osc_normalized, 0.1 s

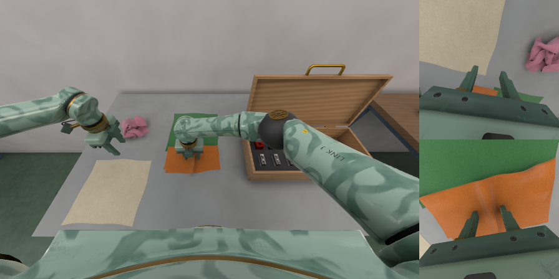R 436 82 13, 1 0 -100, 2 -100 0, 48. L 418 356 131, 0 -1 -100, 100 0 0, 48. Base. Head 0 54. Camera 122 0 593, 58 0 -81, 0 -100 0

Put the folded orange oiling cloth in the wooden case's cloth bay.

[0.002, -0.002, 0.000, 0.002, -0.004, -0.002, 0.27, 0.000, 0.000, 0.000, 0.000, 0.000, 0.000, 0.12, 0.000, 0.000, 0.000, 0.000, 0.000]
